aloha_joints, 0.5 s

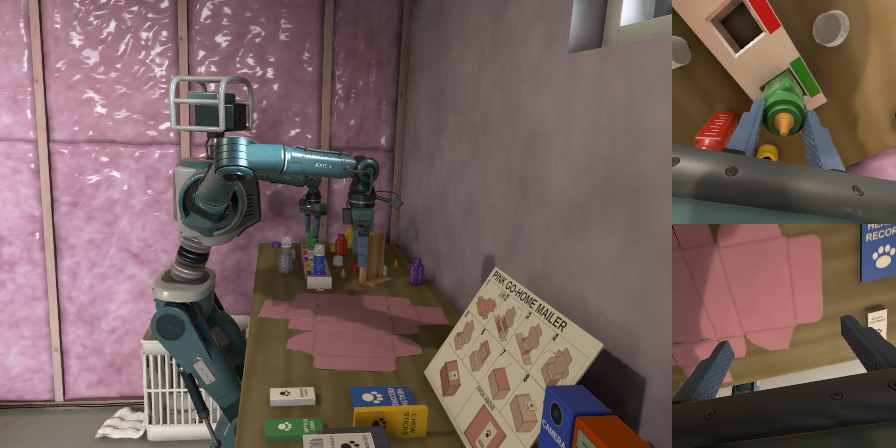R joints -26 122 26 94 118 -84 17, 434 -415 1081, 0 0 -100, 0 -100 0, 110. L joints 75 94 -81 105 -91 84 -124, 344 503 929, 0 0 -100, -71 70 0, 39. Torso joints 391. Base. Camera 283 -1680 1424, 7 98 -21, 100 -6 4
[1.302, 1.648, -1.409, 1.836, -1.580, 1.463, -2.163, 0.36, -0.462, 2.129, 0.453, 1.646, 2.060, -1.466, 0.301, 1.00, 0.391, 0.000, 0.000, 0.000]

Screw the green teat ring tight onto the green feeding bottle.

[1.302, 1.649, -1.410, 1.839, -1.580, 1.462, -2.196, 0.52, -0.463, 2.129, 0.453, 1.646, 2.060, -1.466, 0.301, 1.00, 0.391, 0.000, 0.000, 0.000]
